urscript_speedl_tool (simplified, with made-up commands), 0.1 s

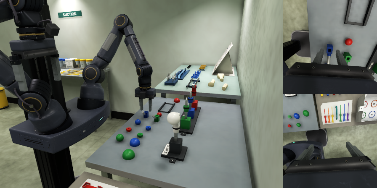R -301 135 567, 0 100 0, -39 0 -92, 110. L 8 439 1059, 0 100 0, 93 0 -38, 42. Base. Camera 1294, -1 31 95, 100 4 0

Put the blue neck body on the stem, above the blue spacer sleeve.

right: speedl(in_tool([0.000, 0.000, 0.000, 0.00, 0.00, 0.00]), a=5)
right: rq_move(0)
left: speedl(in_tool([-0.002, 0.005, 0.073, 0.00, 0.00, 0.00]), a=5)
left: rq_move(158)
set_base([0.000, 0.000, 0.00])
